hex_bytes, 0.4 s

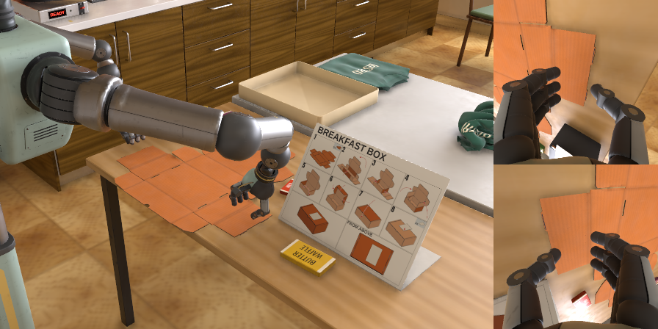R 4 952 1380, -30 90 31, -63 -43 65, 43, tips 0 -31 145, 23 30 146, 0 30 146, -23 30 146. L -394 950 1788, 31 90 -32, -63 44 64, 44, tips 0 32 145, 23 -30 147, 0 -30 147, -23 -30 146. Base. Camera 1011, 0 51 86, 100 0 0

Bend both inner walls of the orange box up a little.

800800800800800800A818008008008008008008008008008008008008067EC7FE800800800A61800800800800800800800800800800800800800800800
